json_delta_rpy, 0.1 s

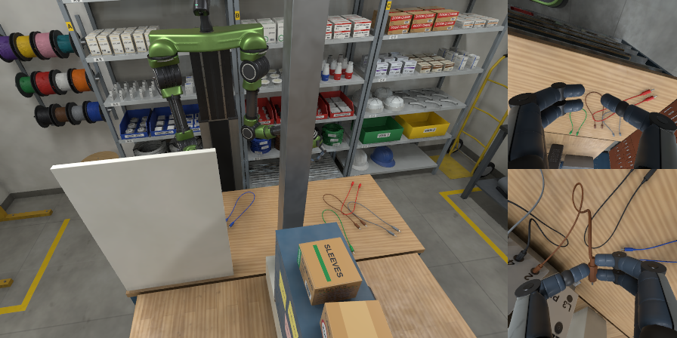R 586 -127 193, 7 -7 -100, -81 58 -10, 5, tips 0 -12 127, 12 11 130, -12 11 130. L 303 519 152, 22 4 -97, -17 99 0, 21, tips 0 20 130, 12 -18 130, -12 -19 130. Base. Camera 1506 30 1113, -78 9 -63, 14 99 -3

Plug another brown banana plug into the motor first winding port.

{"right": {"position": {"x": 5.0, "y": -23.2, "z": 10.2}, "rotation": {"roll": -0.5, "pitch": -0.8, "yaw": -4.8}, "grip": 0.00}, "left": {"position": {"x": 0.1, "y": -0.3, "z": 0.1}}}
